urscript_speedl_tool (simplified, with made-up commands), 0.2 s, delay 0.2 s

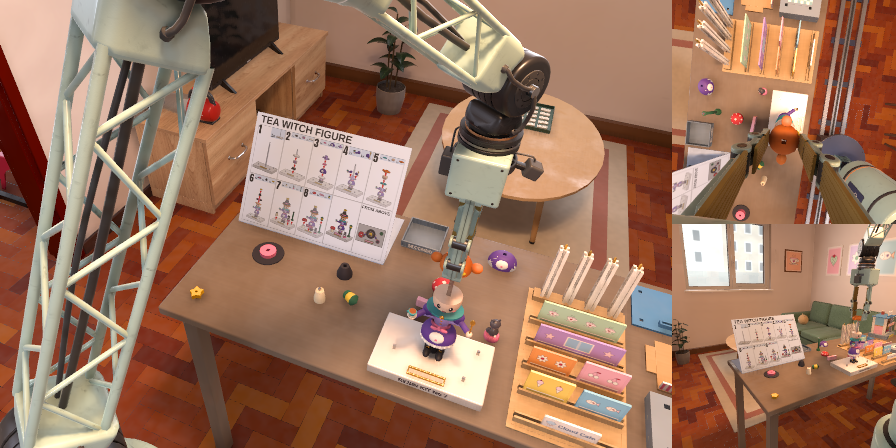R 234 645 653, 0 100 0, -38 0 -92, 57. Camera 956, 2 66 75, 100 -3 0

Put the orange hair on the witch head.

speedl(in_tool([0.000, 0.001, 0.074, 0.00, 0.00, 0.00]), a=5)
rq_move(179)
